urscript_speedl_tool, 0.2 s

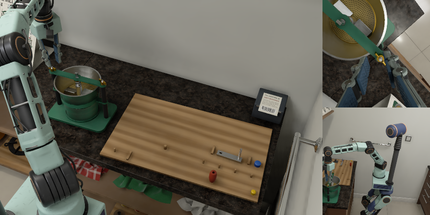R -388 938 1183, 0 100 0, -77 0 -63, 29. Base. Camera 2013, 2 71 71, 100 -2 0

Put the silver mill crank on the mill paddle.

speedl(in_tool([0.172, -0.095, -0.073, 0.01, 0.00, -0.12]), a=5)
rq_move(189)
set_base([0.000, 0.000, 0.00])
